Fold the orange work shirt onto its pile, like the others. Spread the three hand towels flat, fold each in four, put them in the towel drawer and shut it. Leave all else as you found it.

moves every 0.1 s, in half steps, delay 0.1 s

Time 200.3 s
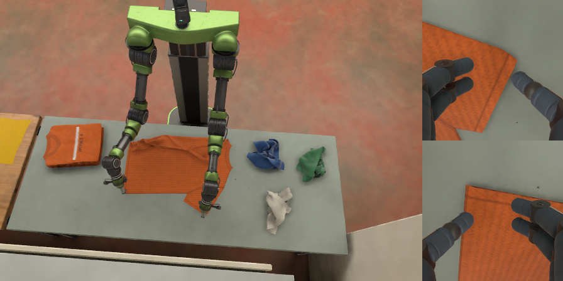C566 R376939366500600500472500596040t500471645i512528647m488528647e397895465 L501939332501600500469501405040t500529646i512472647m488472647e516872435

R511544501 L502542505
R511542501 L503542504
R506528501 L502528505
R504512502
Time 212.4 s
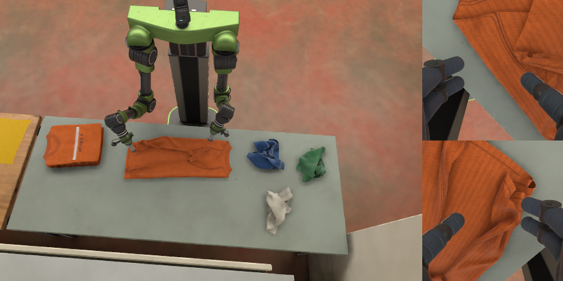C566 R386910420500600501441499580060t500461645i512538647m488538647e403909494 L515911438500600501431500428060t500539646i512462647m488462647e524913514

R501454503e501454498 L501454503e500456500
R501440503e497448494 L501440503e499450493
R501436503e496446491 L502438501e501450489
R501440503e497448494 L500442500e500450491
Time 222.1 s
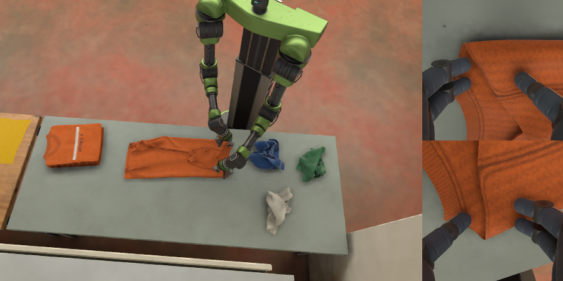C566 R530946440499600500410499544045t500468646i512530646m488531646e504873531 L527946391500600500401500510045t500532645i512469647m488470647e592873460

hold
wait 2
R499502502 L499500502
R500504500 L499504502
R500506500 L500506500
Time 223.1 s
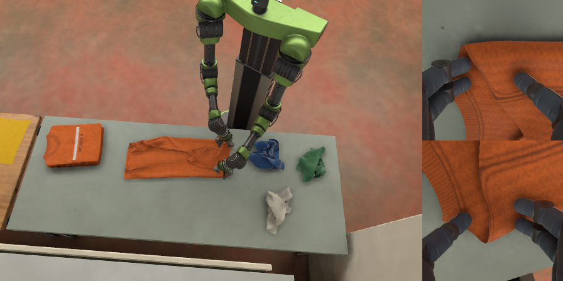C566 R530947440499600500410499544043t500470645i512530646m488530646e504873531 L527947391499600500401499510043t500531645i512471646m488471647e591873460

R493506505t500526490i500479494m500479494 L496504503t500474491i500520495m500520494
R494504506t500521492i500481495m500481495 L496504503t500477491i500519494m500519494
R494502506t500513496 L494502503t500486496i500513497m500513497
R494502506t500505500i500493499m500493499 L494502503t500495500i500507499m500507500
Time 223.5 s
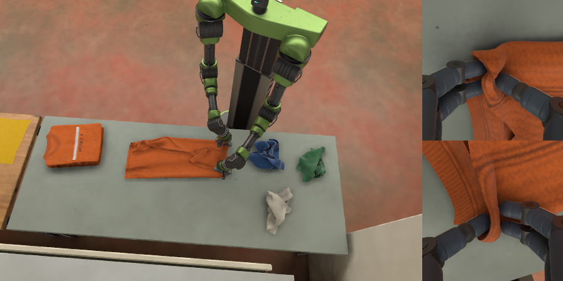C566 R529948440499600500410499544001t500494637i512512642m488512642e504873532 L526948392500600500401500510001t500507638i512488642m488490642e591873459

R494504506t500500502i500496501m500498501 L494502503t500500503i500502501m500502501
R494504506t500500502i500497501 L494504503i500503501m500503501
R493504505t500499502i500499501m500500501 L492504502t500502502i500501501m500501501
R493506505t500505499i500495499m500495499 L492506502t500498500i500505499m500504499
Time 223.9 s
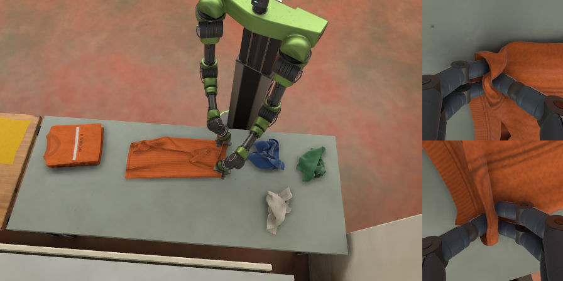C566 R528948441500600500410500544001t500492641i512510643m488510643e504873532 L525948392500600500401500510002t500508641i512488644m488490644e591873459

R493506505i500496500 L492506502t500498500i500504499m500504499
R492506507t500512494i500491497m500491497 L492506502t500492497i500509497m500509497
R489506508t500515493i500489496m500489496 L490506501t500486493i500514494m500514495
R489506508t500516492i500489496m500489496 L492504502t500485493i500515494
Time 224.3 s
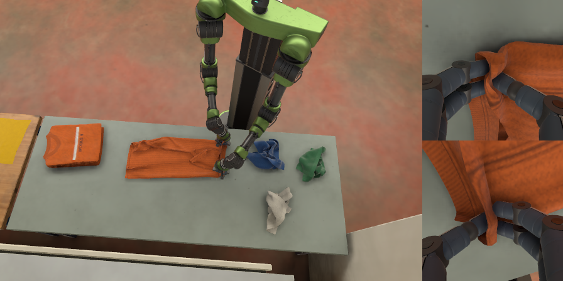C566 R527948441500600500410500544000t500492641i512508643m488508643e504873533 L524948392500600500401500510000t500507641i512490644m488491644e590873458

Ri500489496m500489496 L495504502m500514494
Rt500516492i500488496 Li500514494m500514494
Rm500488495 L499506502m500515494
Lt500485493i500515494
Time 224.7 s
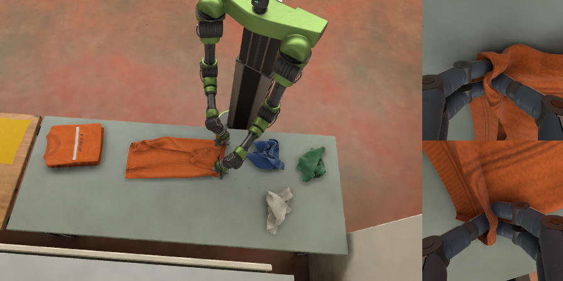C566 R526948442500600500410500544000t500493641i512507643m488507643e504873533 L523948392500600500401500510000t500506641i512490645m488491644e590872458

Rt500517491i500488495
Lt500485492
Lm500516493
R497498505 L499498502t500484492
R495484504 L496484503
R491462504 L492462502i500516493
R487438502m500488494 L488436500t500484491
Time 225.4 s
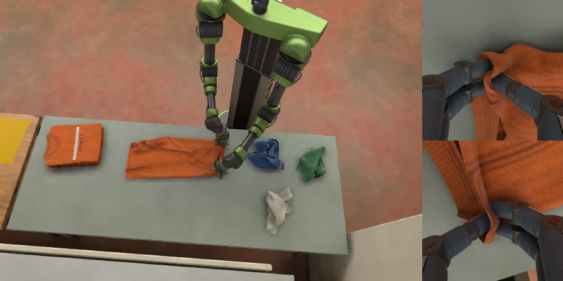C566 R525945442500600500410500544000t500494641i512507644m488507644e504873534 L522945392500600500401500510000t500506642i512491645m488492645e590873459

R485422503i500487494 L486418501
R483414502t500516492 L483412502m500516493
R480414503 L478414502
R477416501500504500500 L475416500
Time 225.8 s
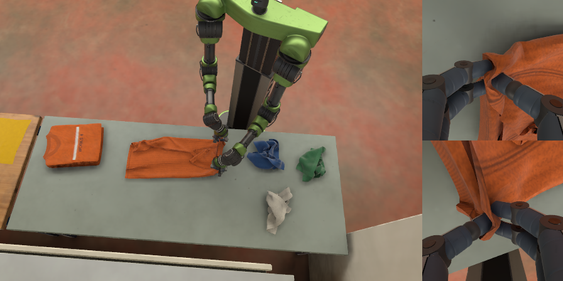C566 R522931442500600500410500544000t500495641i512507644m488507644e504873536 L519930392500600500401500510000t500506642i512491645m488492645e590873459

R470418500500506500500m500487494 L470418500
R468420501500508500500t500516491i500486494 L468418501t500483491m500516492
R462420502502508501500 L465420501
R458424502502508501500 L458422502
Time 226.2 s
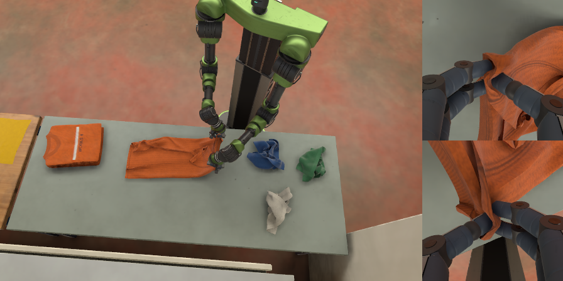C566 R516916442500600500412500548000t500495641i512507644m488507644e505873536 L513916392500600500401500510000t500506642i512491645m488492645e586872455

R452428501502508501500 L452428504
R447432501500506500500 L446430503
R449440502500506500500 L447440501
R455452503 L456452501
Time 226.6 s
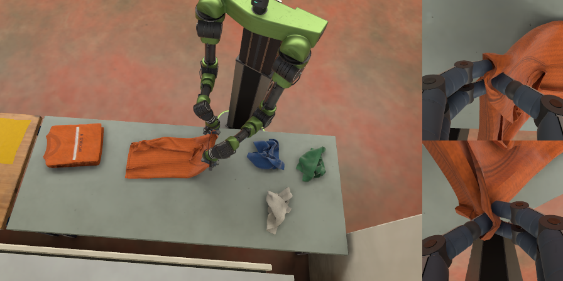C566 R507904442500600500414500551000t500495641i512507644m488507644e505873532 L504904392500600500401500510000t500506642i512491645m488492645e580870450

R470468502 L470468502
hold
hold
hold
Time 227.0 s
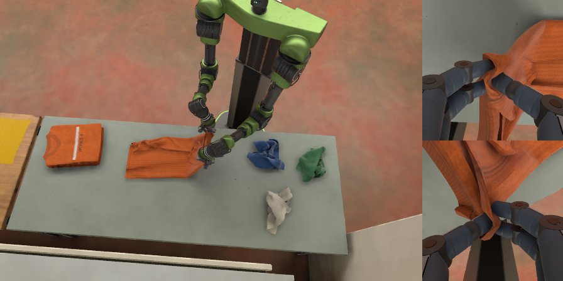C566 R503900442500600500415500552000t500495641i512507644m488507644e505873530 L500900392500600500401500510000t500506642i512491645m488492645e577869448

hold
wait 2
R503500504500502500500
L501498503
hold
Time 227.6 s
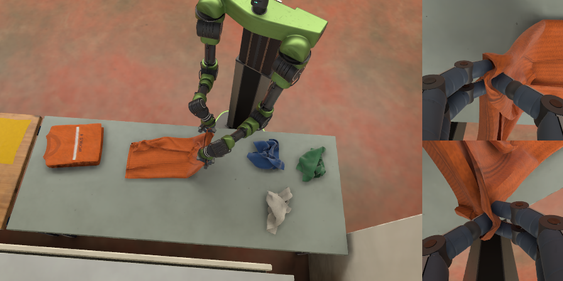C566 R503900442500600500415500553000t500495641i512507644m488507644e505873531 L500900392500600500401500510000t500506642i512491645m488492645e577869448

hold
hold
B500499500
B503495500
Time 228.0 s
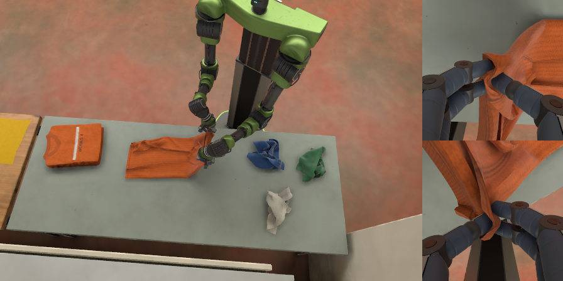C566 R503900442500600500415500553000t500495641i512507644m488507644e505873531 L500900392500600500401500510000t500506642i512491645m488492645e577869448

B508488500
B515479500
B520470500
B525462501
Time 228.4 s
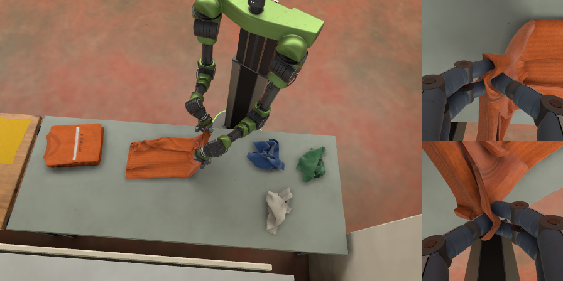C566 R494900442499600500415499553000t500495641i512507644m488507644e495873531 L491900392499600500401499510000t500506642i512491645m488492645e566869448

B529456501
B533452500
B535448500
B536446501
